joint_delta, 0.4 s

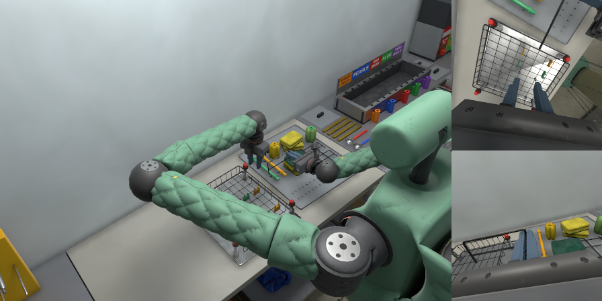R joints 40 57 -73 132 -27 -72 89, 680 -214 1007, 98 0 -19, 0 -100 0, 3. L joints 96 28 -103 110 91 -79 3, 683 -19 1069, 0 1 -100, -98 -19 -1, 30. Torso joints 787. Base. Camera -216 740 2171, 62 -43 -66, -61 -79 -6

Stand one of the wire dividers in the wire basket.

R490428485468364475510497 L483420504444497506429500 T503 B500500500
